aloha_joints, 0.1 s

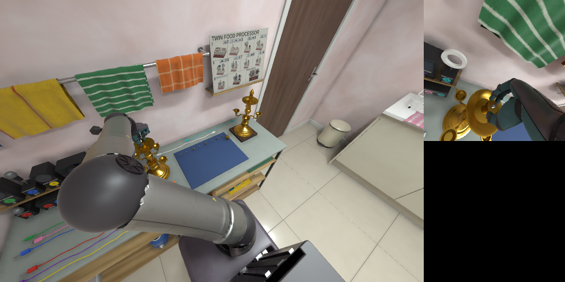R joints -64 37 -58 91 13 37 33, 596 171 1139, 0 -1 -100, 94 -33 0, 22, tips 15 29 124, 24 66 125, 6 66 125, -10 41 64, -21 40 57. Torso joints 770. Base. Camera 10 114 1655, 58 -35 -74, -52 -86 0
[-1.123, 0.651, -1.008, 1.588, 0.220, 0.637, 0.567, 0.23, 0.015, 0.029, 0.124, 0.024, 0.066, 0.125, 0.006, 0.066, 0.125, -0.010, 0.041, 0.064, -0.021, 0.040, 0.057, 0.770, 0.000, 0.000, 0.000]

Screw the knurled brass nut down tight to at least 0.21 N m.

[-1.175, 0.791, -1.129, 1.487, 0.236, 0.842, 0.857, 0.07, 0.018, 0.054, 0.115, 0.022, 0.053, 0.121, 0.006, 0.053, 0.120, -0.010, 0.041, 0.061, -0.020, 0.041, 0.055, 0.770, 0.000, 0.000, 0.000]
